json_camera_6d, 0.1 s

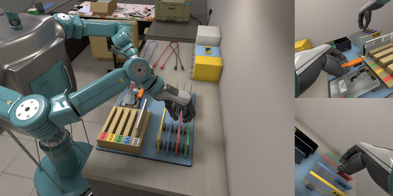R 108 62 655, 18 77 61, 96 -1 -28, 13, tips 15 33 124, 21 61 126, 4 61 125. L -22 -46 857, -6 98 17, -98 -10 19, 10, tips 17 -36 122, 23 -62 124, 5 -61 123. Base. Camera 586, 0 -76 -65
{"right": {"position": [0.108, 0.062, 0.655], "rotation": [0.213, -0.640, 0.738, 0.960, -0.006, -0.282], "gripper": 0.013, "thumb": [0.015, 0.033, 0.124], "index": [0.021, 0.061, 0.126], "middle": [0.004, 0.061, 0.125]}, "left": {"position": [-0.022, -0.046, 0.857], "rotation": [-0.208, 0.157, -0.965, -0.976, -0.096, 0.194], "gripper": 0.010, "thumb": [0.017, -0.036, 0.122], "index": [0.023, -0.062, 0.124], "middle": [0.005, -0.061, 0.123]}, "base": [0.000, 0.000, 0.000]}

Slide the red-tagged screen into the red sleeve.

{"right": {"position": [0.108, 0.062, 0.655], "rotation": [0.213, -0.640, 0.738, 0.959, -0.007, -0.282], "gripper": 0.014, "thumb": [0.015, 0.032, 0.124], "index": [0.021, 0.062, 0.126], "middle": [0.004, 0.061, 0.126]}, "left": {"position": [0.014, -0.042, 0.855], "rotation": [-0.208, 0.149, -0.967, -0.976, -0.093, 0.196], "gripper": 0.000, "thumb": [0.018, -0.054, 0.115], "index": [0.022, -0.053, 0.121], "middle": [0.005, -0.053, 0.119]}, "base": [0.000, 0.000, 0.000]}
